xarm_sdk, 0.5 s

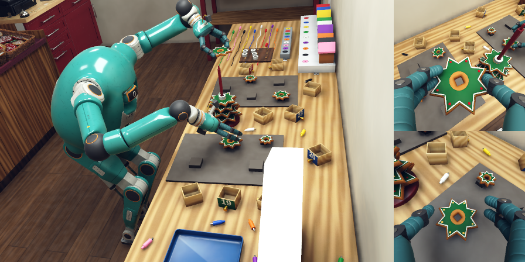R 660 -281 73, 56 47 -68, 71 -69 11, 79, tips 0 -49 145, 12 47 146, -12 48 146. L 576 65 247, 64 -33 -69, -54 -83 -11, 65, tips 0 44 146, 12 -34 147, -12 -42 147. Base. Camera 920 -1399 866, -27 79 -56, 96 23 -14
right.set_servo_cartesian([659.5, -280.8, 73.3, 171.0, -46.8, 52.3])
right.set_gripper_position(535)
right.move_thumb(0.0, -49.0, 145.3)
right.move_index(11.5, 47.4, 146.4)
right.move_middle(-11.5, 47.6, 146.5)
left.set_servo_cartesian([576.5, 65.0, 247.4, -171.1, -45.7, -39.4])
left.set_gripper_position(436)
left.move_thumb(0.0, 44.1, 145.6)
left.move_index(11.5, -33.7, 146.7)
left.move_middle(-11.5, -41.6, 147.0)
base.move(0.0, 0.0, 0.0)

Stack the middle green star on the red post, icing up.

right.set_servo_cartesian([659.4, -281.1, 73.4, 171.0, -46.9, 52.3])
right.move_thumb(0.0, -49.2, 145.3)
right.move_index(11.5, 47.9, 146.3)
right.move_middle(-11.5, 47.9, 147.2)
left.set_servo_cartesian([590.7, -34.7, 283.1, -171.4, -45.4, -32.5])
left.set_gripper_position(339)
left.move_thumb(0.0, 40.6, 145.6)
left.move_index(11.5, -34.9, 146.7)
left.move_middle(-11.5, -34.1, 146.5)
base.move(-0.1, -0.2, 0.0)
